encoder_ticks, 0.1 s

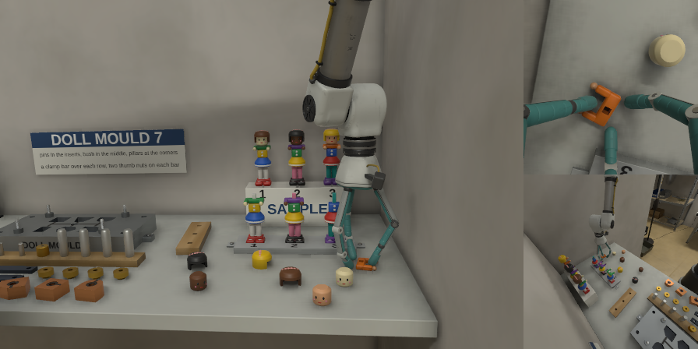R joints 28 96 -91 99 83 -28 -51, 190 -673 14, 0 0 -100, 52 85 0, 36, tips 0 -24 199, 21 12 200, -21 12 200. Torso joints 531. Base. Camera -541 -339 344, 96 -20 -20, -21 -98 -3
2371,3136,1015,3172,2992,1731,1467,36,0,-24,199,21,12,200,-21,12,200,531,0,0,2048

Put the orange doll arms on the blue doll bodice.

2367,3132,1011,3170,2980,1741,1478,36,0,-25,199,21,12,199,-21,12,200,531,0,0,2048
